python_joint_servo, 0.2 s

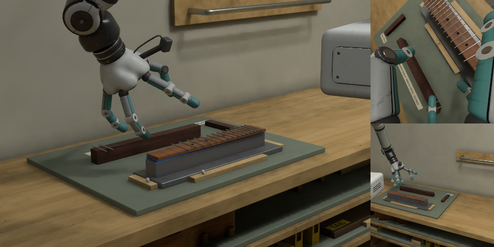R joints -7 56 82 -35 61 -45, 636 -51 118, -15 -53 -84, 22 81 -55, 110, tips 0 -63 147, 113 -37 129, 37 51 147, -37 51 147, -113 -37 129. Torso joints 871. Base. Camera -119 904 415, 55 -79 -26, -82 -57 -2
arm.servo_j([-0.130, 0.975, 1.429, -0.609, 1.071, -0.788])
arm.gripper.move(0.110)
arm.move_thumb(0.000, -0.063, 0.147)
arm.move_index(0.113, -0.037, 0.129)
arm.move_middle(0.037, 0.051, 0.147)
arm.move_ring(-0.037, 0.051, 0.147)
arm.move_little(-0.113, -0.037, 0.129)
torso.move(0.871)
base.move(0.000, 0.000, 0.000)

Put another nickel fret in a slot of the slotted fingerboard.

arm.servo_j([-0.132, 1.086, 1.220, -0.597, 1.160, -0.840])
arm.move_index(0.113, -0.037, 0.128)
